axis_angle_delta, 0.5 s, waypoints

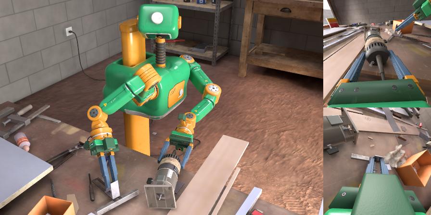R 228 -559 71, 60 -49 -63, -34 -87 35, 17. L 306 -338 36, 22 -96 -16, -97 -23 4, 70. Camera 780 -1140 772, -47 74 -49, 84 54 -1

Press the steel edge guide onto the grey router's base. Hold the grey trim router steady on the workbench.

right position: 2.5 2.1 6.8; rotation: -0.62 0.51 0.59 32.1; gripper: 0.0
left position: 0.1 0.0 0.0; rotation: -0.14 -0.15 0.98 0.3; gripper: 6.0
